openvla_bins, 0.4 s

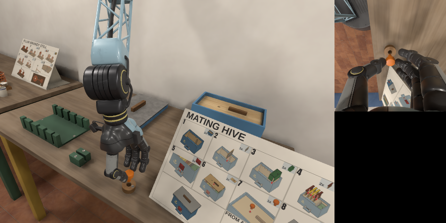R -119 179 541, 7 89 45, 45 -43 78, 22, tips 0 -23 176, 30 29 178, 0 23 180, -30 29 178. Base. Camera 514, 11 -87 -49

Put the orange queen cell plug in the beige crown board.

138 108 142 128 128 128 12 128 128 128 128 128 128 128 128 128 128 128 128 128 128 128
